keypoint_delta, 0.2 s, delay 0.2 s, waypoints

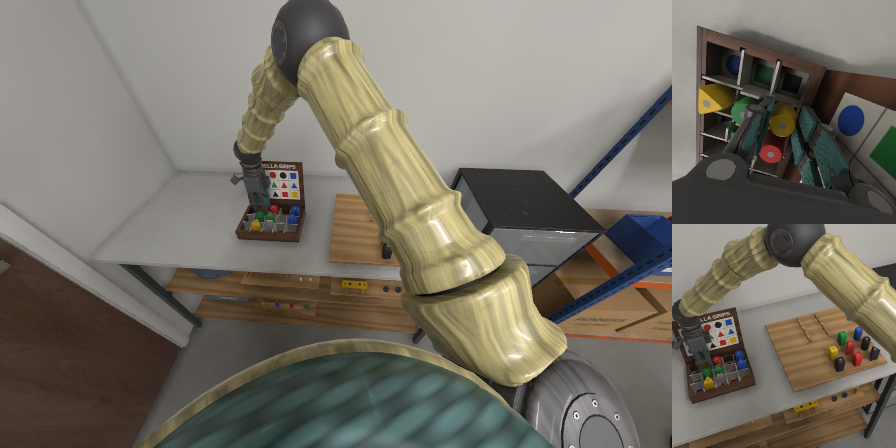R -294 592 677, 0 100 -8, 7 8 99, 34. Base. Head -24 46. Camera 661, 0 72 70, 100 0 0

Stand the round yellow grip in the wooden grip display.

R500495500501501505500500496 B500500500
